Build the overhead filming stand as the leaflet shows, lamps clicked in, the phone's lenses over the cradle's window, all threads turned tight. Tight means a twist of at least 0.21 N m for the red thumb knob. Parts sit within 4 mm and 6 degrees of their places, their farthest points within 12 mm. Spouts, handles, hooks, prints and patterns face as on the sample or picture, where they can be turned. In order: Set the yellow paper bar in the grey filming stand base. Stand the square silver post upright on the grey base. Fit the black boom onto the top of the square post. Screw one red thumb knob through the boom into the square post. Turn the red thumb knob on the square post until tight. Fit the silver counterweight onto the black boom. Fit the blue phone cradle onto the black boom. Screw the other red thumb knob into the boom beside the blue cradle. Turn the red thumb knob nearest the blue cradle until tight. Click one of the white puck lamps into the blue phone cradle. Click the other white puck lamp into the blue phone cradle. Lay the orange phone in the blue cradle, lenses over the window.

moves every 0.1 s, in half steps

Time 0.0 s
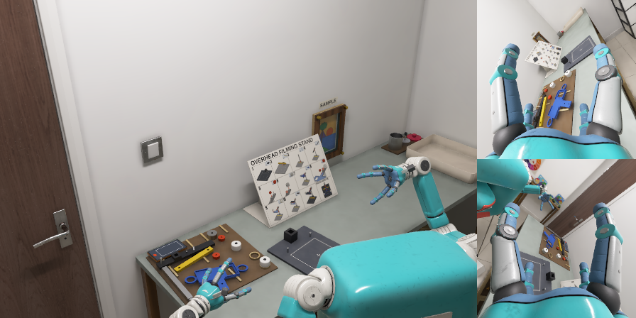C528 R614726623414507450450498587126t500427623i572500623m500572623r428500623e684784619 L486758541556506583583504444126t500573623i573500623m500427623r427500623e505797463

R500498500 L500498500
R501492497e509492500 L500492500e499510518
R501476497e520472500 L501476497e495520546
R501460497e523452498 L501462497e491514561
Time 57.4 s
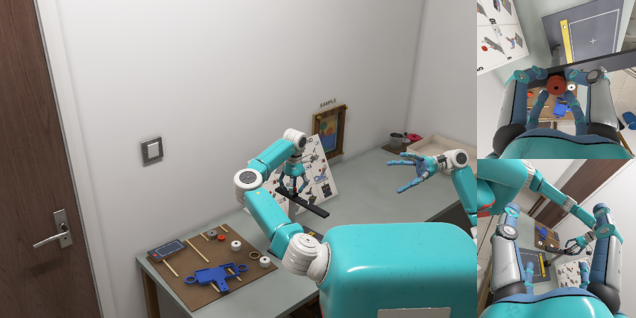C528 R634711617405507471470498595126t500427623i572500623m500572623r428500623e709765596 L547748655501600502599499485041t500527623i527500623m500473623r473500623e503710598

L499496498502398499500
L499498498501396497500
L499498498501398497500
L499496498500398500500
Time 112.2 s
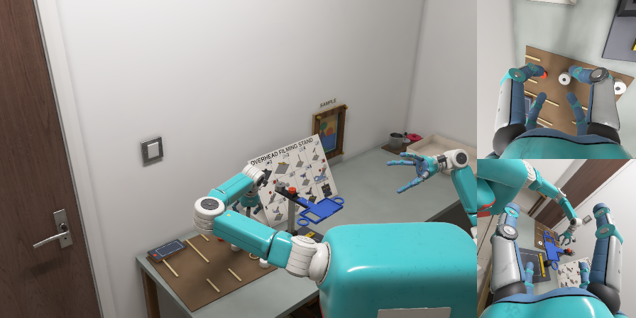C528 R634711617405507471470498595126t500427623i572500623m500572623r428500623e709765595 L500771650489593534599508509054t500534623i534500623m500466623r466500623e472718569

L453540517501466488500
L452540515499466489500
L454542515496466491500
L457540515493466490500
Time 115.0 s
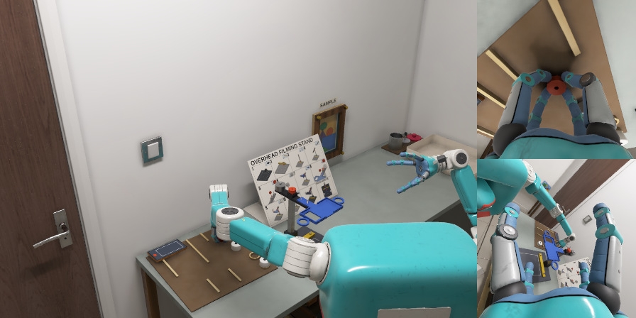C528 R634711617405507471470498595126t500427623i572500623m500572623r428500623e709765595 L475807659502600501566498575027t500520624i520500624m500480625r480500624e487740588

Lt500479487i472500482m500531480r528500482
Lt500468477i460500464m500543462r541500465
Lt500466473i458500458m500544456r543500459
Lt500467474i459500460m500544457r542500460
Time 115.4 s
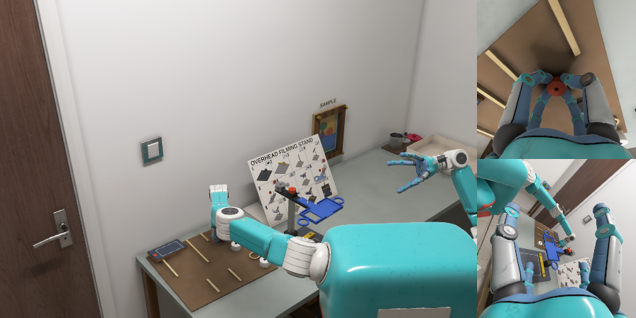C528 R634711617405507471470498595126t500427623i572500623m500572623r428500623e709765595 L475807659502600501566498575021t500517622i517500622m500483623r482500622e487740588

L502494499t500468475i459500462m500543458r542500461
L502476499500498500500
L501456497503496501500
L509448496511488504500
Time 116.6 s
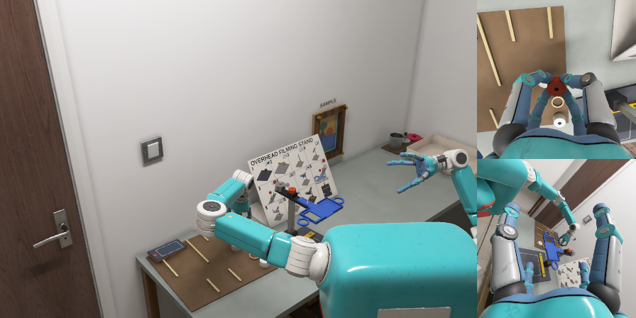C528 R634711617405507470470498595126t500427623i572500623m500572623r428500623e709765595 L495779652492596526522476595021t500517622i517500622m500483623r482500622e473723572

L563446478508464488500
L565446479505464487500
L567448478502464486500
L569446477502464486500
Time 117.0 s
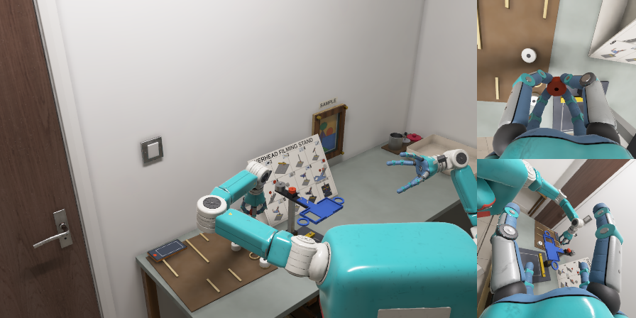C528 R634711617405507471470498595126t500427623i572500623m500572623r428500623e709765595 L510768648495596527493473596021t500517622i517500622m500483623r482500622e473719572

L568448476502464486500
L567450478502466486500
L568450480500466487500
L570450479498464486500
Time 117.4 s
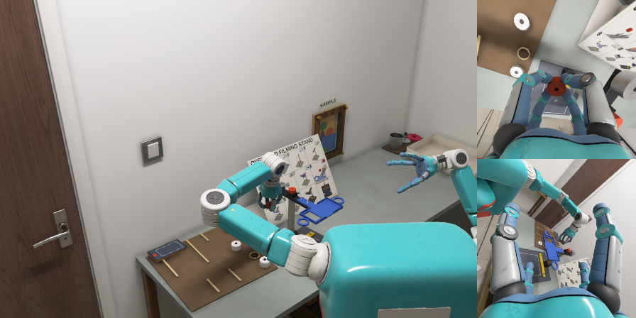C528 R634711617405507471470498595126t500427623i572500623m500572623r428500623e709765595 L525757643498596527465474590021t500517622i517500622m500483623r482500622e477716576

L569454482498464486500e526480528
L570456485496464486500e533478533
L568460491494466487500
L568464495492466488500
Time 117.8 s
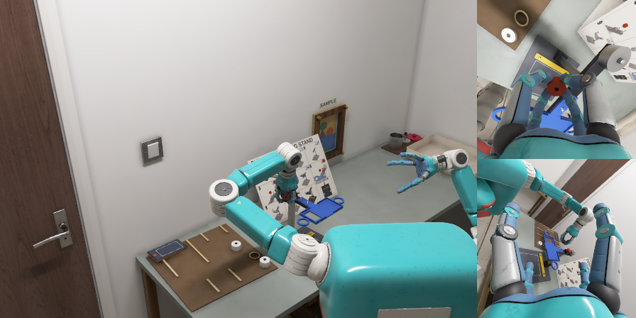C528 R634711617405507471470498595126t500427623i572500623m500572623r428500623e709765595 L541748640501597523441482578021t500517622i517500622m500483623r482500622e483712583

L567470498489466490500
L564478500483466492500
L556488503482466495500
L546496503484470499500
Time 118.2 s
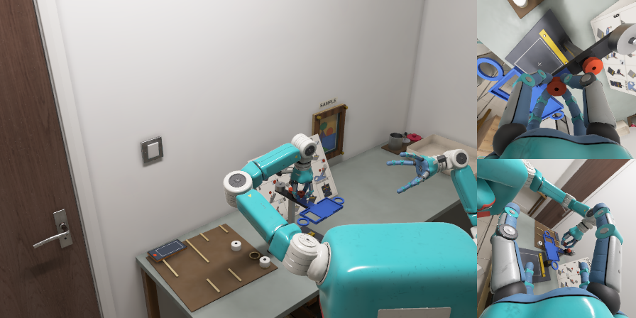C528 R634711617405507471470498596126t500427623i572500623m500572623r428500623e709765595 L554745641501599511422494562021t500517622i517500622m500483623r482500622e495710593

L537504503485474500500
L525508502487480501500
L515508500489486501500
L506504499496492500500
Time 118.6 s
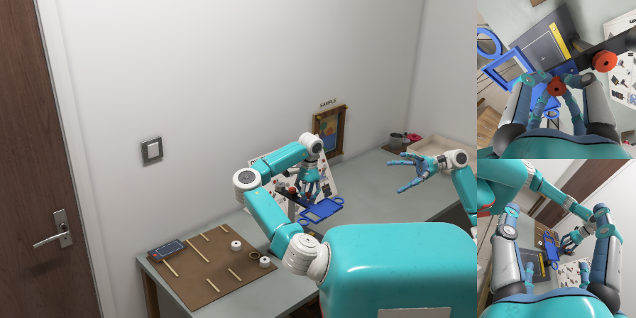C528 R634711617405507471470498596126t500427623i572500623m500572623r428500623e709765595 L559747641500600501414499551021t500517622i517500622m500483623r482500622e502710598

hold
hold
L500502496
L503506497503500501500
L503508497
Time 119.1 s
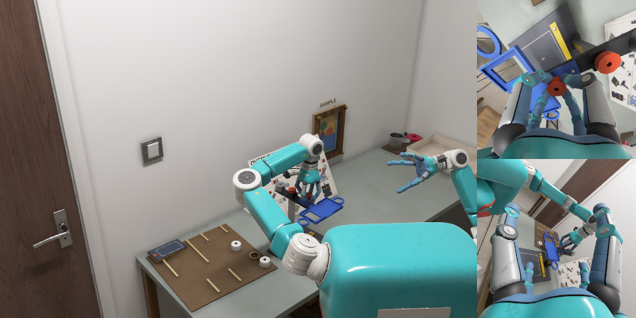C528 R634711617405507471470498595126t500427623i572500623m500572623r428500623e709765595 L559748641500600502414499550021t500517622i517500622m500483623r482500622e502711598

L501508497
L499508498
L499508498
L499508498
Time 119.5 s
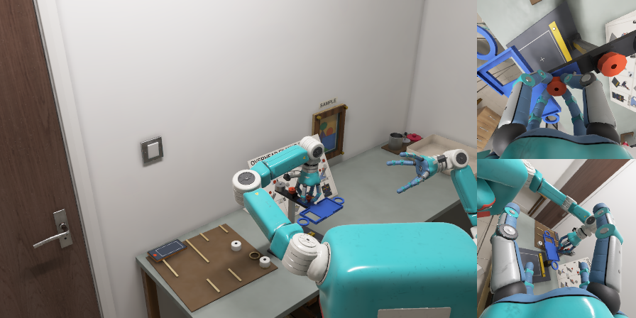C528 R634711617405507471470498595126t500427623i572500623m500572623r428500623e709765595 L559750641500600503414498550021t500517622i517500622m500483623r482500622e502712598

L499506498500504500500
L499504498500528500500
L500502500499556503500
L500502500497582503500
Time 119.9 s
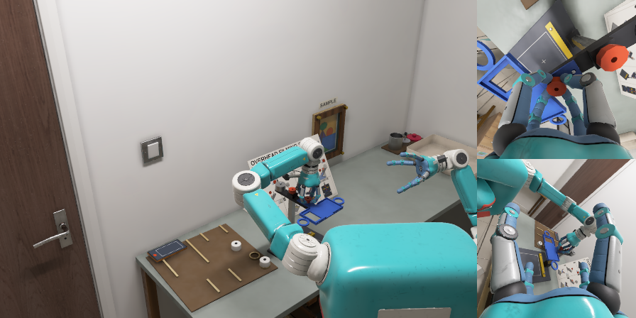C528 R634711617405507471470498595126t500427623i572500623m500572623r428500623e709765595 L559751641499600503426498568021t500517622i517500622m500482623r482500622e502713598

L500502500497598503500
L498502501499606503500
L498502501499610503500
L500502500497610503500
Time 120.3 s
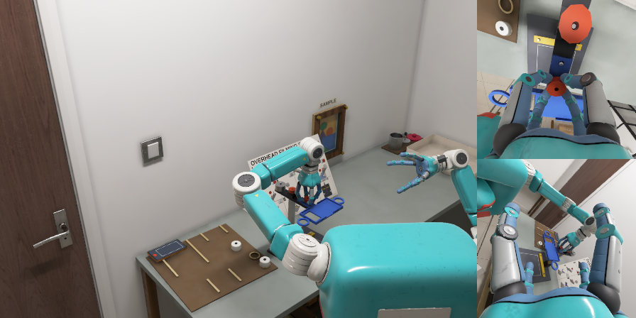C528 R634711617405507471470498595126t500427623i572500623m500572623r428500623e709765595 L559751641499600503494497600021t500517622i517500622m500483623r482500622e502714598

L502502499497610503500
L500502500499610503500e500500500
L500502500499610503500e498486496
L499502498497608503500t500468476i459499462m499543458r542499460
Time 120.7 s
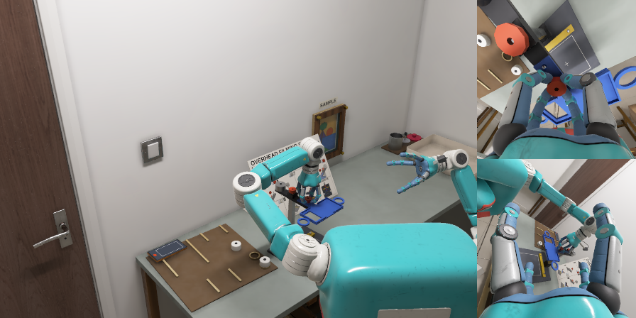C528 R634711617405507471470498595126t500427623i572500623m500572623r428500623e709765596 L560751641499600503570498572021t500517622i517500622m500483623r482500622e503713598

L499502498497608503500
L500502500498610501500
L502502499498610501500
L501502497499608503500
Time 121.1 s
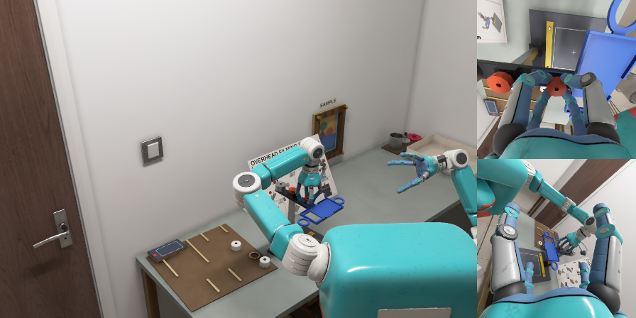C528 R634711617405507471470498595126t500427623i572500623m500572623r428500623e709765595 L560751641500600503600500498021t500517622i517500622m500483622r482500622e503714599

L501502497497608503500
L499502498497610503500e499494498
L499502498499610503500e498484496
L499502498499610503500
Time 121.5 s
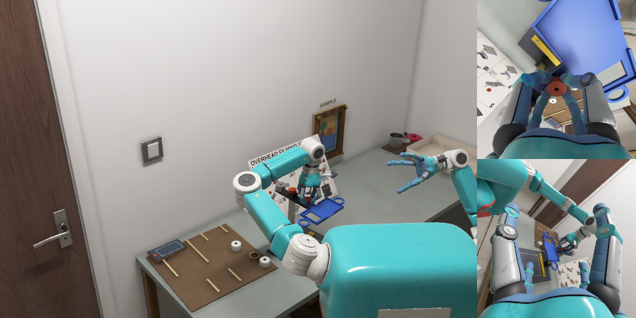C528 R634711617405507471470498595126t500427623i572500623m500572623r428500623e709765596 L560751641499600503567503426021t500517622i517500622m500483622r483500622e502713598

L499502498497610503500
L499502498497610503500
L497502499496608502500
L497502499496608502500
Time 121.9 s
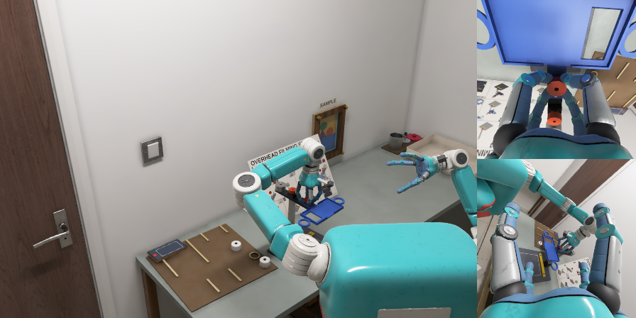C528 R634711617405507471470498595126t500427623i572500623m500572623r428500623e709765596 L560752641499600503491503400021t500517622i517500622m500483622r483500622e502715599

L499502498497606503500i459499462m499543459r541499460
L499502498499592503500
L497502499498572501500
L497500499498540501500
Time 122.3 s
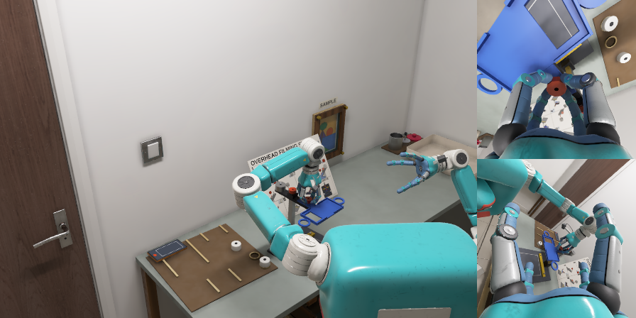C528 R634711617405507471470498595126t500427623i572500623m500572623r428500623e709765596 L560752641500600503431502428021t500517622i517500622m500483622r483500622e502716599

hold
hold
hold
L499500498500498500500t500475484i465499474m499537472r535499473
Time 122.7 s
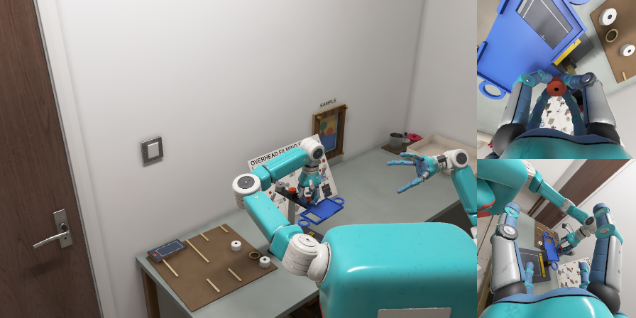C528 R634711617405507471470498595126t500427623i572500623m500572623r428500623e709765596 L559751641500600503427501432021t500517622i517500622m500483622r483500622e502716599

L499498498500496500500t500491495i486500493m500515493r514500493
L500496500500494500500t500501500i501500500m500499500r499500500
L500494500500490500500t500502500i502500500m500498500r498500500
L500494500500470500500t500503500i502500500m500498500r498500500
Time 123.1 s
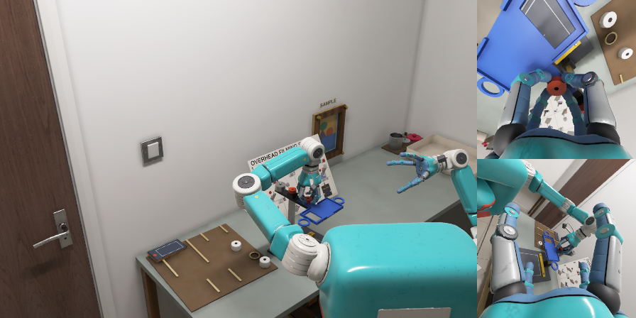C528 R634711617405507471470498595126t500427623i572500623m500572623r428500623e709765596 L559751641499600502432501426027t500520623i520500623m500480623r480500622e503716599

L501496497502446499500t500503500i503500500m500497500r497500500
L501496497502420499500t500507500i507500500m500493500r493500500
L499496498503402497500t500505500r494500500
L499498498503396497500t500504500e496488495
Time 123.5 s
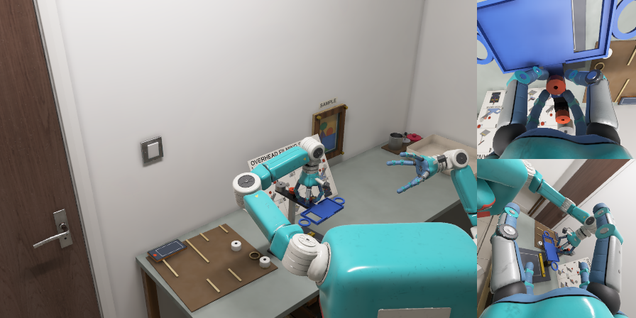C528 R634711617405507471470498595126t500427623i572500623m500572623r428500623e709765596 L559751641500600503490503401038t500526623i526500623m500474623r474500622e503715599

L501498497501394497500r498500501
L501496497501394497500
L499498498504394498500
L499496498504394498500
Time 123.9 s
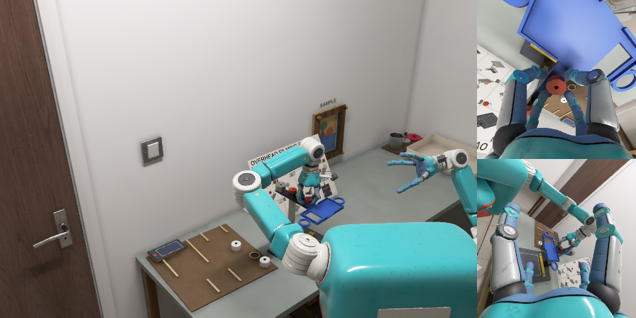C528 R634711617405507471470498595126t500427623i572500623m500572623r428500623e709765595 L559751641499600503564503424041t500527623i527500623m500473623r473500623e502713598

L501496497503394497500
L499496498501392497500
L499498498501394497500
L499498498503394497500
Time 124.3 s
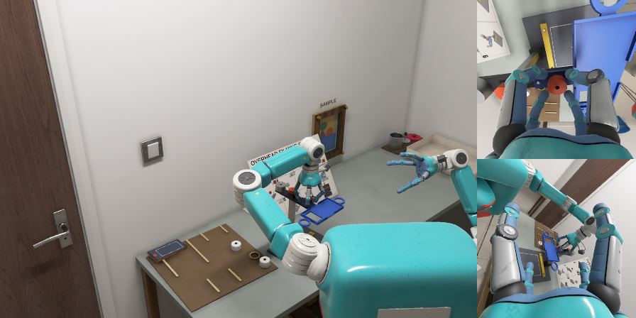C528 R634711617405507471470498595126t500427623i572500623m500572623r428500623e709765595 L560751641499600502600501494041t500527623i527500623m500473623r473500623e502712598

L501496497504394498500e498486495
L501496497502394499500
L499496498501394497500
L499498498503392497500
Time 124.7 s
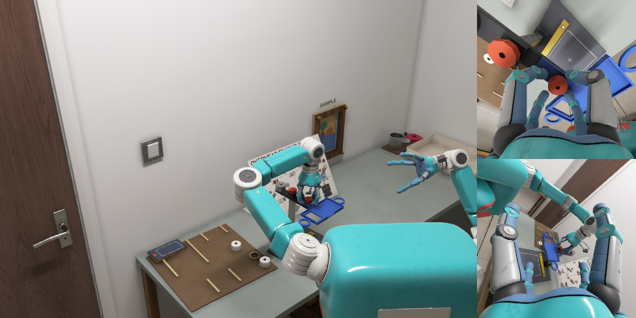C528 R634711617405507471470498595126t500427623i572500623m500572623r428500623e709765596 L559751641499600502573499568041t500527623i527500623m500473623r473500623e502709597

L499498498504394498500
L501496497504394498500
L501496497503394497500
L499498498501394497500e500486496
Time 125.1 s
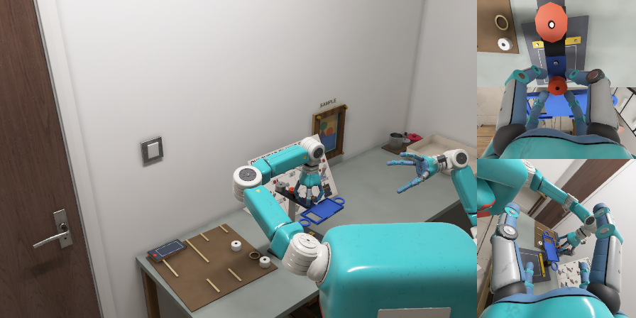C528 R634711617405507471470498595126t500427623i572500623m500572623r428500623e709765596 L560751641499600503501497600041t500527623i527500623m500473623r473500623e502707597

L499498498501394497500
L502496499503394497500
L499498498503394497500
L499496498501394497500
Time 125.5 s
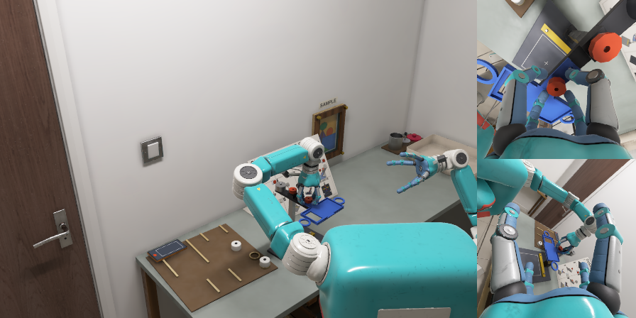C528 R634711617405507471470498595126t500427623i572500623m500572623r428500623e709765596 L559751641500600503429498570041t500527623i527500623m500473623r473500623e502705596

L501496497502394499500
L501498497502394499500
L499498498501396497500
L499496498503412497500
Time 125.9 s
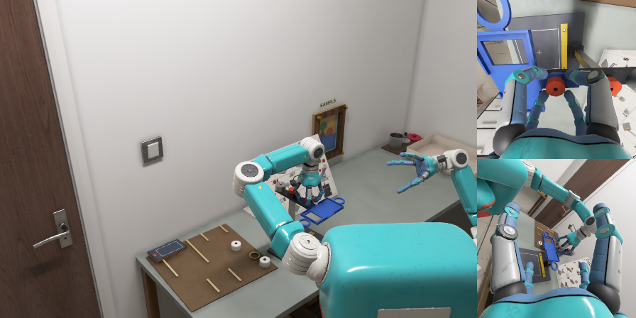C528 R634711617405507471470498595126t500427623i572500623m500572623r428500623e709765596 L559751641500600502400500499041t500527623i527500623m500473623r473500623e503703595

L499496498502432499500e503486497
L499498498500460500500
hold
hold
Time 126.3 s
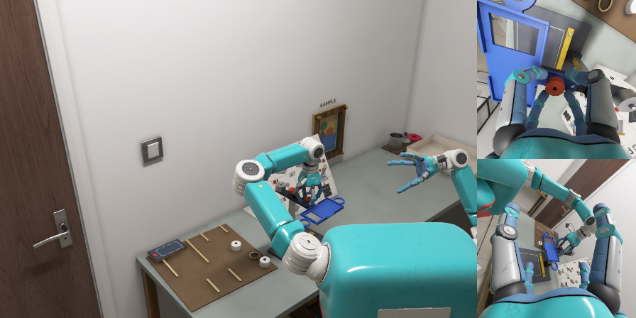C528 R634711617405507471470498595126t500427623i572500623m500572623r428500623e709765595 L559751641499600502403500475041t500527623i527500623m500473623r473500623e503701595

hold
L501496497
hold
L501496497
L503496497
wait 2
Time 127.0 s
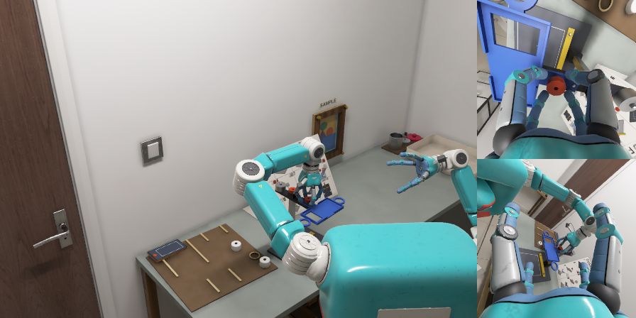C528 R634711617405507471470498595126t500427623i572500623m500572623r428500623e709765595 L560751641499600502403500475041t500527623i527500623m500473623r473500623e503701595

hold
L499498498500502500500t500493501i492500501m500509500r509500500
L499498498500510500500t500489501i489500501m500512500r512500500
L499498498500532500500t500489500i489500500m500511500
L499498498500556500500t500490496i485500494m500515494r515500494
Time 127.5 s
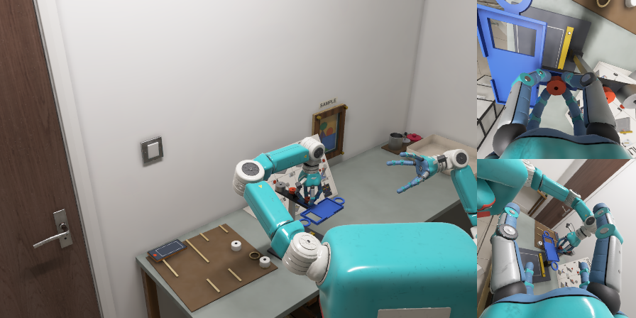C528 R634711617405507471470498595126t500427623i572500623m500572623r428500623e709765595 L560751641500600502401500487025t500519624i520500624m500480624r481500624e503701595

L499500498499580503500t500483489i474500483m500527483r527500483
L501500497499598503500t500481488i472500481m500530480r529500480
L501500497497606503500t500481488i472500481m500529480r529500480
L501500497499606503500t500476484i466500474m500535473r535500473
